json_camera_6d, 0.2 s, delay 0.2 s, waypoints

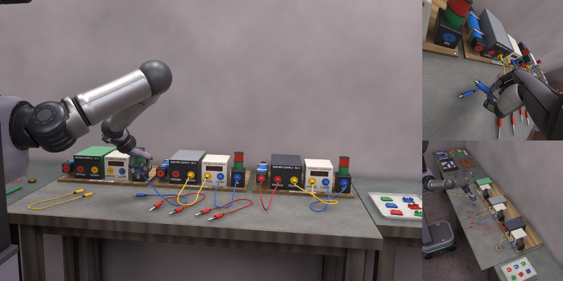R -231 120 1440, -1 98 20, 86 -9 50, 0, tips 14 31 90, 16 43 92, 6 38 52, -8 36 47. Base. Camera 469, 1 -98 -19
{"arm": {"position": [-0.231, 0.120, 1.440], "rotation": [-0.511, -0.181, 0.840, 0.859, -0.091, 0.503], "gripper": 0.000, "thumb": [0.014, 0.031, 0.090], "index": [0.016, 0.043, 0.092], "middle": [0.006, 0.038, 0.052], "ring": [-0.008, 0.036, 0.047]}, "base": [0.000, 0.000, 0.000]}

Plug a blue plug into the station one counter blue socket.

{"arm": {"position": [-0.298, 0.110, 1.472], "rotation": [-0.072, -0.205, 0.976, 0.997, -0.003, 0.073], "gripper": 0.000, "thumb": [0.016, 0.043, 0.084], "index": [0.018, 0.034, 0.085], "middle": [0.006, 0.038, 0.052], "ring": [-0.008, 0.036, 0.046]}, "base": [0.000, 0.000, 0.000]}
